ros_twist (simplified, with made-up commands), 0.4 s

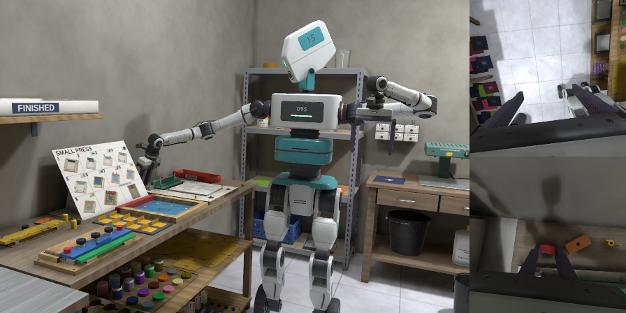R 335 -770 803, -4 -35 -93, -99 12 0, 37. L 380 330 1079, 0 0 -100, 0 -100 0, 128. Base. Camera 1981 373 1275, -92 -35 -15, -36 93 3

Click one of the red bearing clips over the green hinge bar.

right_twist: {linear: {x: 0.001, y: 0.002, z: 0.024}, angular: {x: 0.00, y: 0.00, z: 0.00}}
right_gripper: {position: 0.027}
left_twist: {linear: {x: 0.000, y: 0.000, z: 0.000}, angular: {x: 0.00, y: 0.00, z: 0.00}}
left_gripper: {position: 0.128}
cmd_vel: {linear: {x: 0.000, y: 0.000}, angular: {z: 0.000}}
